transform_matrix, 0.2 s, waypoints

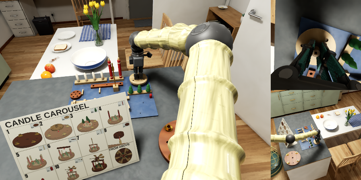R 963 -271 57, -1 0 -100, -100 -3 1, 17. Base. Camera 158 -214 698, 73 -3 -69, -8 -100 -4
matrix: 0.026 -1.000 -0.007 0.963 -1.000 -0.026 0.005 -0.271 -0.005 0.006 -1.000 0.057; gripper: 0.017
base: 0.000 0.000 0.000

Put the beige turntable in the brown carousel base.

matrix: 0.025 -1.000 -0.006 0.963 -1.000 -0.025 0.004 -0.272 -0.004 0.006 -1.000 0.057; gripper: 0.011
